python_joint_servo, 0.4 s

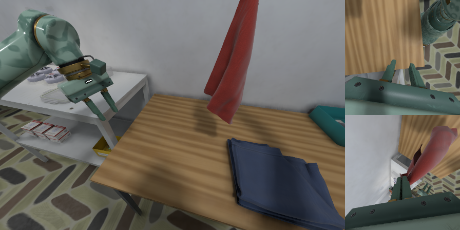R joints 133 37 -61 70 -118 117 74, 582 -203 1320, 52 49 -70, -74 -16 -66, 2. L joints 103 48 -64 102 -122 133 -114, 491 208 1033, -6 -25 -97, -82 56 -9, 35. Torso joints 222. Base. Head 0 40. Camera 204 0 1264, 77 0 -64, 0 -100 0
right.servo_j([2.318, 0.650, -1.072, 1.217, -2.057, 2.038, 1.297])
right.gripper.move(0.002)
left.servo_j([1.797, 0.838, -1.117, 1.785, -2.129, 2.314, -1.998])
left.gripper.move(0.035)
torso.move(0.222)
base.move(0.000, 0.000, 0.000)
head.move(0.001, 0.698)

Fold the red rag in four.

right.servo_j([2.318, 0.650, -1.072, 1.217, -2.057, 2.038, 1.298])
right.gripper.move(0.003)
left.gripper.move(0.036)
